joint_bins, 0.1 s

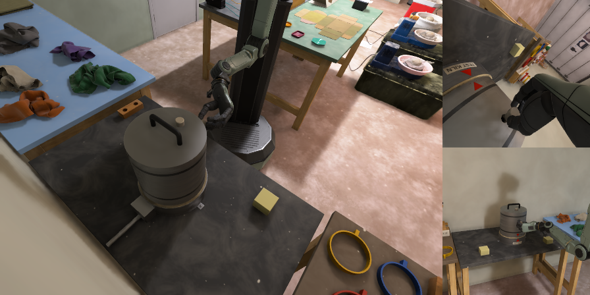R joints 25 -1 101 59 -36 -160, 675 -171 227, 87 -50 0, 48 84 -26, 19, tips 20 36 149, 28 75 150, 5 74 150, -16 69 146. Torso joints 668. Base. Camera 1261 -72 816, -63 -3 -78, -14 99 8

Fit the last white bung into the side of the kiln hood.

128 130 125 129 128 127 10 128 128 128 128 128 128 128 128 128 128 128 128 128 128 128 128
